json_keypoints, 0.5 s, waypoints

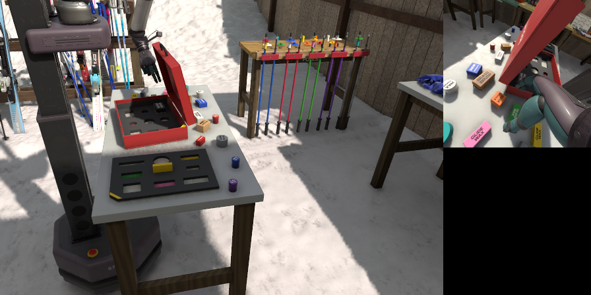R 373 256 914, 30 0 -95, -15 -99 -5, 87, tips 15 -4 124, 23 98 126, 6 98 125, -10 40 66, -22 40 59. Base. Camera 66 -1332 1471, 33 78 -52, 93 -38 3
{"arm": {"points": [336.7, 255.6, 1028.4, 380.6, 308.3, 916.4, 365.1, 202.8, 911.6], "thumb": [14.7, -3.9, 124.3], "index": [23.3, 97.6, 125.6], "middle": [6.2, 98.0, 125.3], "ring": [-9.8, 40.0, 66.1], "little": [-21.9, 39.6, 59.0]}, "base": [0.0, 0.0, 0.000]}

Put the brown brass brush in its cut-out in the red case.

{"arm": {"points": [474.7, 232.6, 1032.5, 501.5, 293.4, 919.1, 479.3, 189.1, 908.5], "thumb": [14.5, -4.9, 124.3], "index": [23.3, 98.4, 125.5], "ring": [-9.9, 39.9, 65.6], "little": [-20.9, 38.6, 60.0]}, "base": [-0.6, 0.0, 0.000]}
